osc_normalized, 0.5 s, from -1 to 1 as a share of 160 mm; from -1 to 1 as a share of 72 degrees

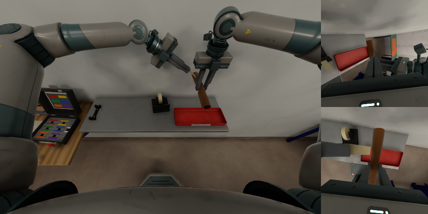R 538 -202 1150, 0 0 -100, 1 -100 0, 27. L 593 -126 1216, 1 -81 -58, 2 -58 81, 2. Base. Head 0 52. Camera 133 -1 1508, 62 0 -79, 0 -100 0

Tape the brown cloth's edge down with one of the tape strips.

[0.000, -0.003, 0.000, 0.000, 0.000, 0.000, 1.00, 0.000, -0.103, -0.019, -0.038, -0.001, -0.003, 0.99, 0.000, 0.000, 0.000, 0.000, 0.000]
